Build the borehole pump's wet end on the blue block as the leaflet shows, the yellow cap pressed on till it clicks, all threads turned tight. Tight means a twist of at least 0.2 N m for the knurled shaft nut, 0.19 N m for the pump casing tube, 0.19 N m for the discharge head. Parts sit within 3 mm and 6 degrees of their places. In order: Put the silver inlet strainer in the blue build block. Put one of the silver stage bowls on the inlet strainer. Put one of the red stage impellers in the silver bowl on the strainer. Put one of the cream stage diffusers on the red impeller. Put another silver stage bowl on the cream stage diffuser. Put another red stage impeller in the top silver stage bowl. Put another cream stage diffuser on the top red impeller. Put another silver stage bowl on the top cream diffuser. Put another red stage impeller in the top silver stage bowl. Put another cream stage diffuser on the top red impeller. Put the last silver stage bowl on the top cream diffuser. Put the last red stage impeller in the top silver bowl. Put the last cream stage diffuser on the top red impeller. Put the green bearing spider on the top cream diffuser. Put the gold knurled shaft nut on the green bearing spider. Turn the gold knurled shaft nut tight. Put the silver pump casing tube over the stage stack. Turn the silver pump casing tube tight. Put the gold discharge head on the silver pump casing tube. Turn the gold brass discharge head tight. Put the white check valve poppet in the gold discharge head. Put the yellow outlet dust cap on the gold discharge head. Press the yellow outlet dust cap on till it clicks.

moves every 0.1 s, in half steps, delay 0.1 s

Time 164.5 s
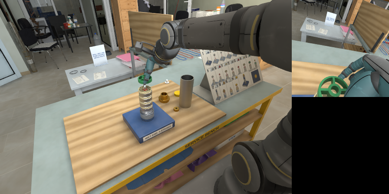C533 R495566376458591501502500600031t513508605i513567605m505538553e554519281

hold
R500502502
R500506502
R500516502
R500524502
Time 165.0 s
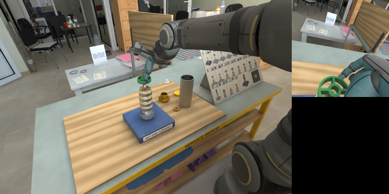C533 R495566376458591501502500600031t513508605i513567605m505538553e554519281

R500530502
R500532502
R500532502
R500530502
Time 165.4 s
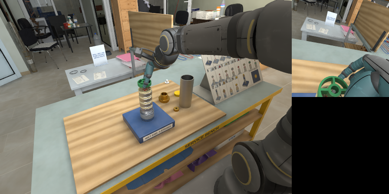C533 R495570376458591501502500600031t513508605i513567605m505538553e554519282

R500522502
hold
hold
hold
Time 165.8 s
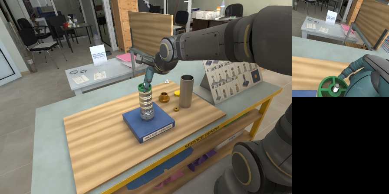C533 R494574376458591501501500600031t513508605i513567605m505538553e554518283

Rt500507499i500492499
R500498502t500502500i500497500
R500496502t500499500i500501500
R500494502t500499500i500502500
R502488502t500499500i500502500
R502480502t500498500i500502500
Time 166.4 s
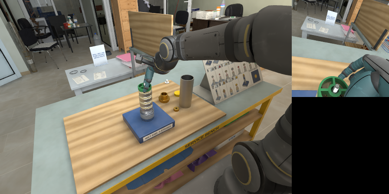C533 R494574376458591501502500600034t512506604i513569605m505538553e554518283

R502458502t500495500i500507500m500500501
R506440504500498500500t500494500i500508500m500499505
R518438509504490494500t500496500m500500505
R533452517508480488500m500500505
